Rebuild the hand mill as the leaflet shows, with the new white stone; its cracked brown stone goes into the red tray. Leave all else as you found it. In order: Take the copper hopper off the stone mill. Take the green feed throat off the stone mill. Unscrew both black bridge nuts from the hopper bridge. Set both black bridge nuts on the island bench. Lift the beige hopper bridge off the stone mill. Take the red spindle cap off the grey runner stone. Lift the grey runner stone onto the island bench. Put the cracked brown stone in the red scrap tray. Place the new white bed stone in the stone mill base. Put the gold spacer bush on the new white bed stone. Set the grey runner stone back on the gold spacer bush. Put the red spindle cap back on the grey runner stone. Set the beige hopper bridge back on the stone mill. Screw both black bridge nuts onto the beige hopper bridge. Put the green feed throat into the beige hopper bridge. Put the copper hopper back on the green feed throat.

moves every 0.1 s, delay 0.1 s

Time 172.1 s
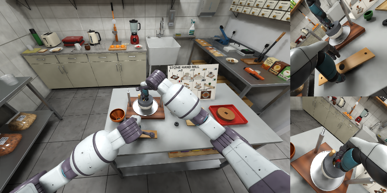C544 R498635391500600500472499596006t521545653i533572654m509572655e591620299 L481656334492600500500500400075t521490653i533395655m509395655e388639259 E501544

R500509500
R500510500
hold
R500501501500500500500
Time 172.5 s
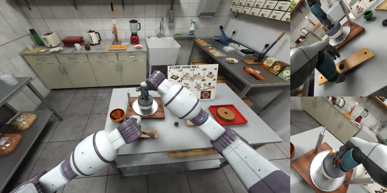C544 R498635391499600501472499596006t521545653i533571654m509572654e591620299 L481656334492600500500500400075t521490653i533395655m509395655e388639259 E501544

R500500500 L500500501
R500501500499500500500
hold
hold
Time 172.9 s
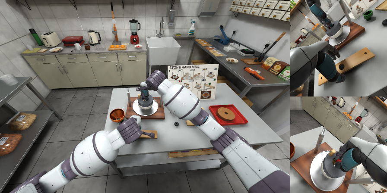C545 R498635391500600500472499596006t521545653i533571654m509572654e591620298 L481656333492600500500500400075t521490653i533395655m509395655e388639258 E501544

hold
R500501499t501515495i499494498m499493497 L500509500
Rt500506498i500498499m500497499 L500517501t500498500i500501500m500502500
Rt500499500i499500500m501500500 L500518500501500500500t500495500i500505500m500506500
Ri500501500m500501500 L500515500t500491500i500508500m500509500
